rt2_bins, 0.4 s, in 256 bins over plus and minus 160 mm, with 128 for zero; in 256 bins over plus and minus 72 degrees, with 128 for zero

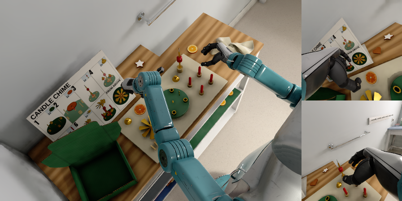R 525 -222 1085, 62 45 -64, 59 -81 0, 44, tips 15 17 124, 24 76 125, 6 76 125. L 653 77 1020, 0 0 -100, -94 -34 0, 41, tips 15 -8 117, 15 -85 117, 6 -43 74. Base. Camera 117 328 2027, 40 -24 -88, -69 -72 -12

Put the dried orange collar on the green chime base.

0 128 128 102 128 128 128 137 128 128 128 128 128 128 128 128 128 128 128 102 128 128 128 146 128 128 128 128 128 128 128 128 128 128 128 128
